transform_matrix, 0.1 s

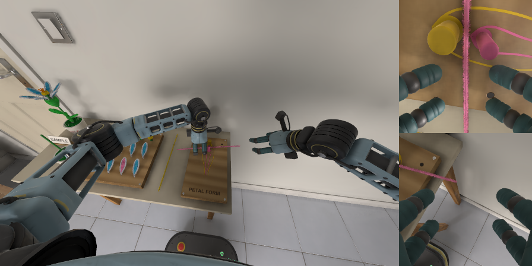R 468 -188 119, 54 29 -79, 46 -89 0, 60, tips 19 -38 131, 19 38 131, -19 38 131, -19 -37 131. L 491 56 7, 1 -1 -100, -98 -19 0, 38, tips 19 27 111, 19 -27 112, -19 -28 112, -19 27 112. Base. Head 7 48. Camera 132 9 522, 66 8 -75, 12 -99 0
right matrix: 0.701 0.462 0.544 0.468 0.362 -0.887 0.286 -0.188 0.615 -0.003 -0.789 0.119; gripper: 0.060; thumb: 0.019 -0.038 0.131; index: 0.019 0.038 0.131; middle: -0.019 0.038 0.131; ring: -0.019 -0.037 0.131
left matrix: 0.190 -0.982 0.006 0.491 -0.982 -0.190 -0.010 0.056 0.011 -0.004 -1.000 0.007; gripper: 0.038; thumb: 0.019 0.027 0.111; index: 0.019 -0.027 0.112; middle: -0.019 -0.028 0.112; ring: -0.019 0.027 0.112
base: 0.000 0.000 0.000
head: 0.125 0.846

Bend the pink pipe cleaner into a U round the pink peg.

right matrix: 0.700 0.462 0.545 0.468 0.362 -0.887 0.286 -0.188 0.615 -0.003 -0.788 0.119; gripper: 0.061; middle: -0.019 0.037 0.132; ring: -0.019 -0.038 0.131
left matrix: 0.348 -0.937 0.036 0.496 -0.935 -0.350 -0.064 0.053 0.073 -0.012 -0.997 0.027; thumb: 0.019 0.028 0.111; index: 0.019 -0.027 0.111; middle: -0.019 -0.028 0.111; ring: -0.019 0.027 0.111
head: 0.123 0.846
